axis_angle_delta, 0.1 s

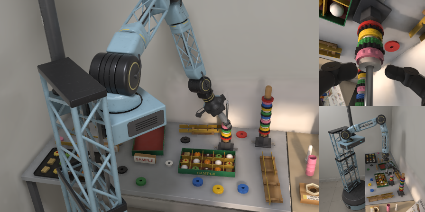R 698 159 929, 48 -15 -86, 33 94 2, 41, tips 0 -34 158, 30 103 172, 0 30 160, -30 104 172. Base. Camera -409 -1048 2009, 44 74 -51, 84 -54 -6

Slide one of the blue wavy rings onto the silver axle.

position: 0.0 0.0 0.0; gripper: 4.2; thumb: 0.0 0.0 0.0; index: 0.0 1.6 -1.0; middle: 0.0 0.1 0.0; ring: 0.0 1.8 -1.3
base: 0.0 0.0 0.0
